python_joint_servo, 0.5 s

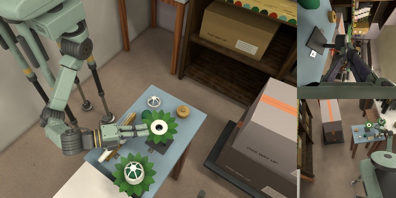R joints 84 54 -50 102 -66 70 -134, 735 -197 964, 67 73 -14, 9 11 99, 3. Torso joints 564. Base. Camera 960 -496 1669, -33 49 -81, 84 54 -1
arm.servo_j([1.466, 0.945, -0.877, 1.772, -1.146, 1.226, -2.343])
arm.gripper.move(0.003)
torso.move(0.564)
base.move(0.000, 0.000, 0.000)

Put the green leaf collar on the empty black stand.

arm.gripper.move(0.018)
